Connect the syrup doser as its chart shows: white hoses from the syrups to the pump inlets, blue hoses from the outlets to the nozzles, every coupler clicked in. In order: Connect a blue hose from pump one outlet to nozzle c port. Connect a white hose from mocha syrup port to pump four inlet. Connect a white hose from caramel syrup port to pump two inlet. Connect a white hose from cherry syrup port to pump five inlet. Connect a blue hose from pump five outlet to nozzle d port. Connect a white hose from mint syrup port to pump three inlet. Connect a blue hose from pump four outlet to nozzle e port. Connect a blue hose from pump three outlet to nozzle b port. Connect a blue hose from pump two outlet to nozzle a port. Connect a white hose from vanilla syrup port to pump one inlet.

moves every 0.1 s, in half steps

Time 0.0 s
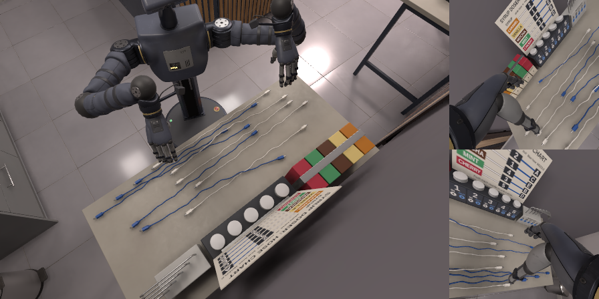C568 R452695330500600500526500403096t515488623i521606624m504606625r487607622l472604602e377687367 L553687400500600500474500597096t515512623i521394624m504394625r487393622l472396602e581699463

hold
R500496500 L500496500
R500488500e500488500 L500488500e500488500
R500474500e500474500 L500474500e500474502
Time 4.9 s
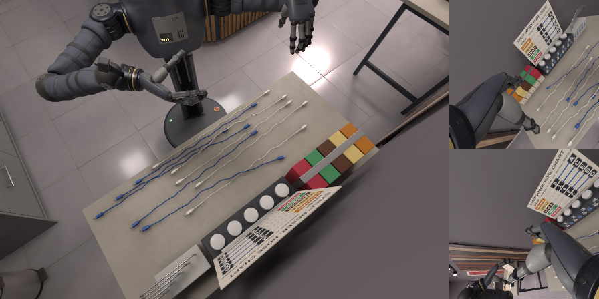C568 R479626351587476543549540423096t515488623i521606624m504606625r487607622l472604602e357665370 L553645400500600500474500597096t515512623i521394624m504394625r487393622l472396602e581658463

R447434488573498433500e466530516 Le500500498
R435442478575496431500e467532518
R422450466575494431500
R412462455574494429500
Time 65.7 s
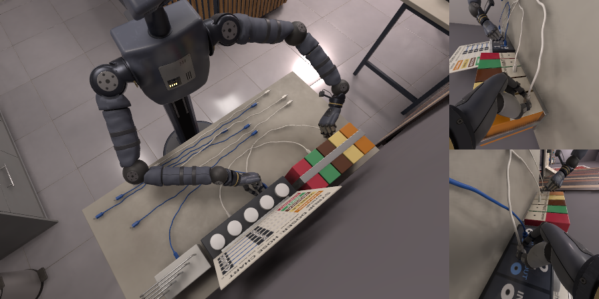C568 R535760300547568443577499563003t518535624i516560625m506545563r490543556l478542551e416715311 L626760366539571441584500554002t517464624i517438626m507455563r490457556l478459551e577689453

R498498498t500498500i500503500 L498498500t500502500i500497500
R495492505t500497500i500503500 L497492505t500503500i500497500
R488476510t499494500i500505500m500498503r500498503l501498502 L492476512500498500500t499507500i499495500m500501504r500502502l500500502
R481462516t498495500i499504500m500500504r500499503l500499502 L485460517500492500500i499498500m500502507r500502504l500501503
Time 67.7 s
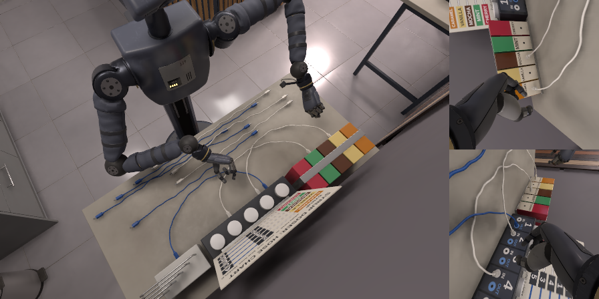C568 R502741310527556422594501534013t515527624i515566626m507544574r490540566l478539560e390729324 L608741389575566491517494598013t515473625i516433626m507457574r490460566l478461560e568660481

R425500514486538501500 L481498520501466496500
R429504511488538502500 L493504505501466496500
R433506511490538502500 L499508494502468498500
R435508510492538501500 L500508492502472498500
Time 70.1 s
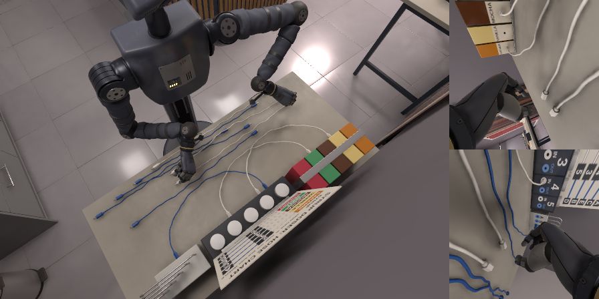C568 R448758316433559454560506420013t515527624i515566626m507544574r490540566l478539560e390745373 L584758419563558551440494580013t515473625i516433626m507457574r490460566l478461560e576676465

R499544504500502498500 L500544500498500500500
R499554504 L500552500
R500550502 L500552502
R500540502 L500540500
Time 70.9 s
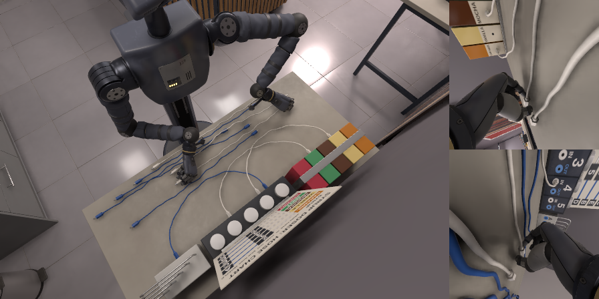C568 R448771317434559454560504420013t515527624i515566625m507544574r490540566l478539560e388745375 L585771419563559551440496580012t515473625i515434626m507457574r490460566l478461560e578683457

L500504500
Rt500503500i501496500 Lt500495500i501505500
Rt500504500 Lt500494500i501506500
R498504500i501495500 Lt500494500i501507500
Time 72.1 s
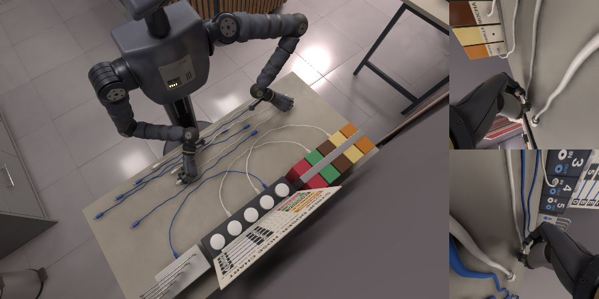C568 R448771317434559454560504420003t515534624i515560626m507544571r490540563l479539557e388745375 L585771419564559550440496580002t516464624i516439626m507456568r491460561l479460555e578683457

Rt501513496i503483494m500500497r500500497l501501497 Lm500500497l500500498
Rt501512496i503484495m500500497r500500497 Lt500485495i502519493m500500497r500499497l500499498
Ri503485495m500500497r500500497l500500498
Rt500511497i502486496m500500497r500501497l500500498 Lt500486496i503518494m500500497r499499498l500499498
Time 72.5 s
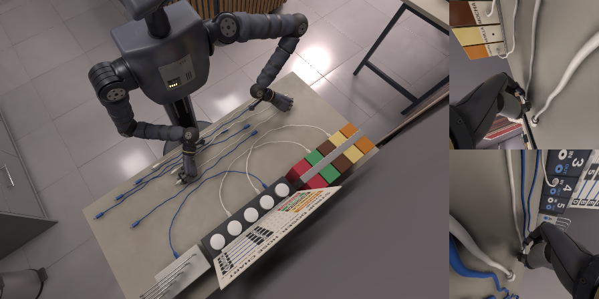C568 R448771317434559454560504420003t516534624i516560626m507544568r490540559l479539554e388745375 L585771419563559550440496580002t516464624i515439626m507456565r491459557l479459552e578684457

Rt500510497i502487496m500500497l500500498 Li503517494m500499498r499499499
Rt500509497i502488496m500500497l500501498 L498502502t501487496i503516494l500499499
R498496502t501508498i502489497m500500497r499501498 L498496502t501489496i503515495r500498499
R498488502t500507498i501491497m500501498l500501499 L500488502t500490497i502513496
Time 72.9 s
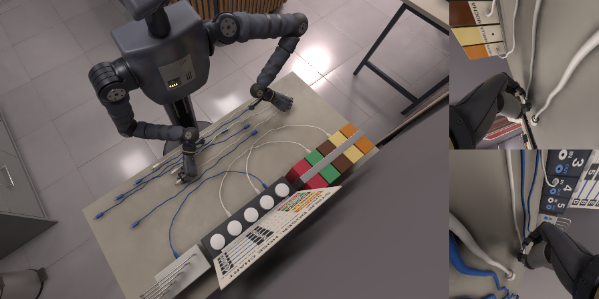C568 R448770317434559454560505420004t516533624i516560626m507544564r490541557l479540552e387745375 L585770419563559551440495580003t516465624i516439626m507455563r490458556l478458551e578683458

R498478500t500505499i501493498r499502499l500501500 L500478502t499492497i501510497
R500472500t500504499i501495499m499500502r500501501l500500501 L498472500t499494498i501507498
R500466500m499499503r500500503l500500502 L500466500t499495499i501505499m499500501r500500501l500500501
R500464498m500499503l501499502 L500464500t499494498i501506498m499500502r500500502l500501502
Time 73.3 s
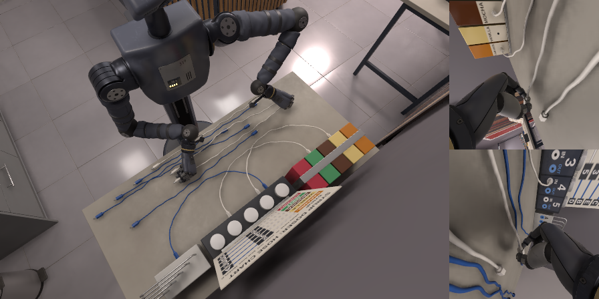C568 R448764317434559454560505420005t516532625i516560626m506544566r490542558l478541553e388745375 L585764419563559551440495580004t516466624i516439626m506455564r490458557l478458552e577680461

R500476498m500500502 L500476500t499493498i501507498
Rt499504499m500500502r500500501l501500501 L500490500
Rt499503499i500496498m500500502r500500502l500500502
R500500500i500496499m500500502r500499502 Lt500492498i501508498
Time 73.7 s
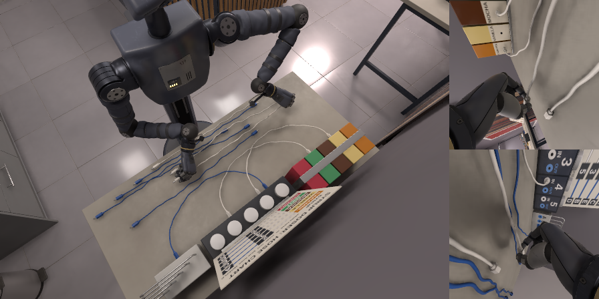C568 R448762317434559454560505420005t516532625i516559626m506544568r490542561l479540555e389745375 L585761419563559551440495580004t516466624i516439626m506455565r490457558l478459553e577678463

Ri500497499m500500502r500499502l500499502
Rt500506499i501495499 Ll501500499
Rt500506498l501500500
Rm500500499r500500499
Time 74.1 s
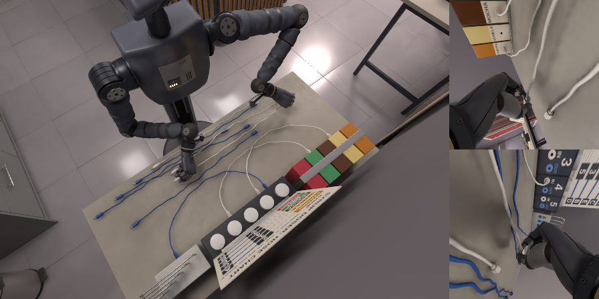C568 R448762317434559454560505420004t516533624i516560626m506544570r490541562l479540556e389745375 L585762419563559551440495580003t516466624i516439626m506455565r490457558l479459552e577678463

Rl500501499 Lt500494498i501507498
Ll500500501
Li501506498m500500501
Rt500506499m500500499r500501499 Li501507498r500501501
R500492500l501500499 L506494491t500493498
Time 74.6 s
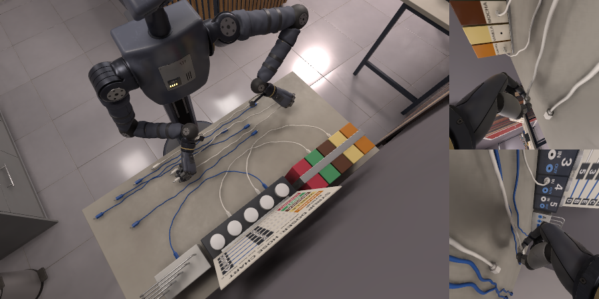C568 R448762317434559454560505420004t516533624i516560626m506544569r490541561l478540555e389745375 L585762419563559551440495580004t516466624i516439626m506455566r490458558l478459553e577678463

R500482500e500498490 L516484477t500492498i501508498r499500500
R500478498502492498500e492496487 L524478465500506500500m500500499r499499499l500499499
R500478498505484495500t500504499e475494488 L525476459500516500500r500499498
R498476498509476492500e463492487 L528474452500526500500
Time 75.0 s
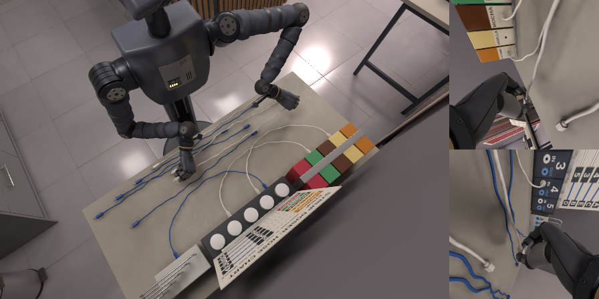C568 R448758317437561451564505424004t516533624i516560626m506544568r490542560l479540554e387745373 L589758412565559547445495583003t516466624i516439626m506455565r490457558l478459552e577676463

R497470496508470490500 L532470443498530500500t499491497i501509497m500500499
R504466489510468490500 L536468432498534500500i501510497l500500499
R514466477510466490500 L535466424498534500500t500489497i502511497m500500499r500500499
R525466461511466492500 L530466421498534500500t500488496i502512496m500500499
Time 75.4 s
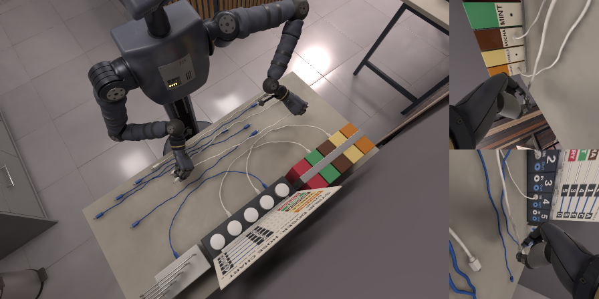C568 R450751314455569443581505441004t516533624i516560626m506544568r490542560l479540554e379742367 L596751397575559530466495594003t516466624i516440626m506455564r490457557l478458551e576672466

R535464449511466492500 L526466420498536500500t500486496i502514496
R537464446509466494500 L516468424498536500500
R532468451507466495500 L509470427498536502500t500488496i502512496
R525472461507464497500t499504499l500500501 L495470432496536503500t500490496i502511496
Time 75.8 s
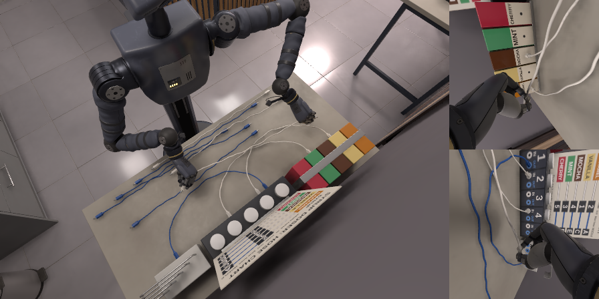C568 R458744303473574439593504464004t516533624i516560626m506544568r490542560l479540554e378739353 L600744380579560509491496600002t516465624i515440626m506455563r490457556l478458551e576670466

R519474470506464497500 L485472440496536501500t499493498i501508498
R512476477504464497500 L474476446498536500500i501507498
R507478484504464497500i500496499m500500501r500500501 L468480447498536500500t500489497i502511497
R504482491502464498500 L462484448498536500500t500490497i501510497
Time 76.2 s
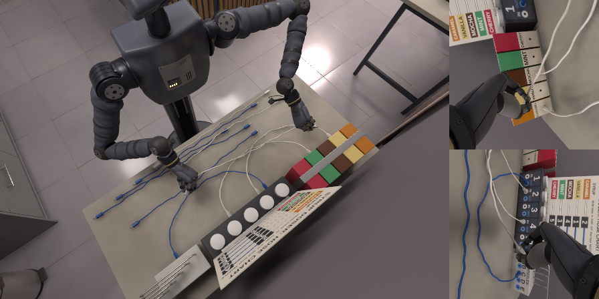C568 R462738298491576436599504490004t516533624i516559626m506544568r490542561l479540555e372733342 L595739367579560487518497598003t516466624i516440626m506455563r490457556l478458551e577670466

R501488496497464496500 L458488451498536500500t500493498i501508498
R502494491495462497500t500503499i500497499 L453490454498536502500t500495498i501505498m500500501
R507498484495464497500m500500501r500499501 L447494457498536502500t500496499i501504499m500500502r500500502l501501502
R517502470493464497500l500499501 L444502460498536500500t500495499m500500503r500501503
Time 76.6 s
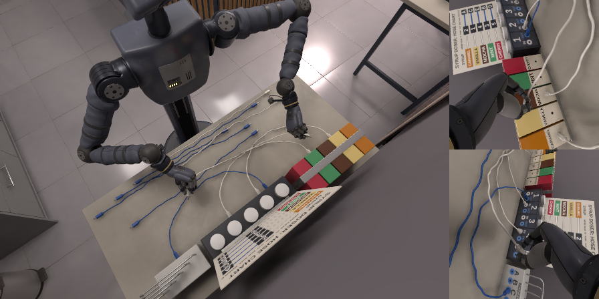C568 R464736296510574434598502518004t516533624i516559626m507544569r490541561l479540555e362723335 L585737356572560466544498590004t516466624i516439626m506455564r490457557l478459552e578670463

R527508458493464495500t500505499i500496499 L440508464498536500500t500494499i501505499l501501502
R532514451491466496500t500508498i501494498m500500499r500500499l500500499 L435514469500534502500e510504476
R533520449491466494500i501493498m500500497r500501498 L432520476500534502500t500495498m500500501
R535530449490464492500r500501497l501501498 L441526468498534500500t500496498r500500501l500500501
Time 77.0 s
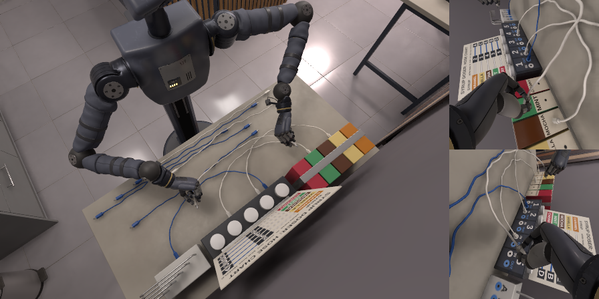C568 R471739286530569434591501542003t516534624i516559626m507544568r490541561l478540555e361716327 L571739348561560448565499576003t516466625i516439626m506456566r490458559l479460554e579672458

R535540447490466492500m500500497l501501498 L453540458498534502500m500501501
R533548449490472492500t501506498 L476546446498528502500i500505498
R528552456493480493500 L496550444500520500500t500493499i500506498
R523548469497488496500t501504499i501495499 L504546457500512500500t500491498i500507498r500500499
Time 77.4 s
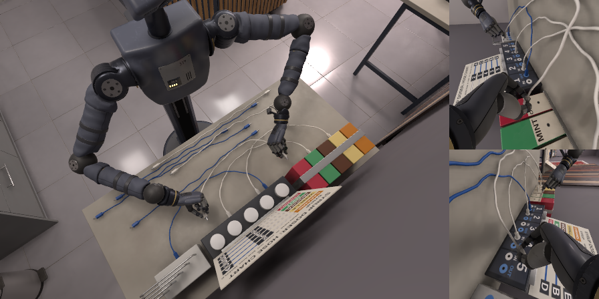C568 R479748275546563438580500560003t516533624i516559626m507544566r490541559l479541553e366714321 L564749337549560437579499561003t516466624i516440626m506456567r490458560l478460554e581679447

R515538481t500505499m500500501l500500501 L507536474t501488497i502510497m500499498r500499498l500499498
R509520492r500500501 L504522489t501488496i502512496m500500497r500499497
R502508500t500505499m500500502 Lt500494498i501507498m500500497l500499498
Lm500500499
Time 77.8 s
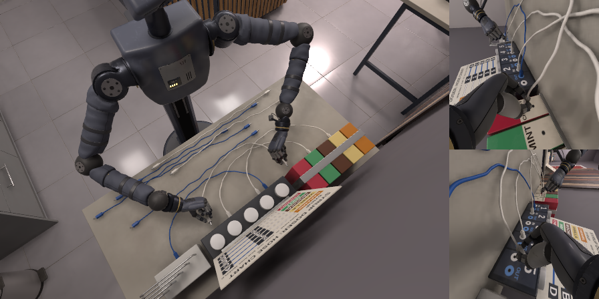C568 R481754272548563439579500562004t516533624i516559626m507544567r490541560l479541554e370716320 L565754333547560435581500559002t516465624i516440626m506456565r490457557l478459552e581684444

Rt500504499 Li501506498l501500500
Rt500503500i500496499m500500501r500500501l500499501 L502500500m500500501r500500501
R502504500503496504500m500500502r500499502l500499502 L502506500502500502500t500493498
R504512497510494510500t499502499i500497499m500500502 L504512497505502505500t500492498i501507498
